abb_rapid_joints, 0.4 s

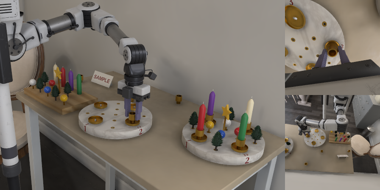R joints 3 103 99 115 82 76 -115, 470 -386 65, 0 -1 -100, -1 -100 1, 36. Torso joints 612. Base. Camera -397 -1040 575, 76 54 -37, 59 -80 5
MoveAbsJ [2.9,103.0,99.1,114.7,81.8,76.0,-115.1], vmax, fine, tool0;
g_MoveTo 35.9;
Set_torso [612.0];
Set_base [0.0,0.0,0.0];

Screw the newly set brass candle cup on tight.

MoveAbsJ [3.0,103.8,99.6,114.7,81.4,75.2,-127.6], vmax, fine, tool0;
Set_base [-0.1,-0.1,0.0];
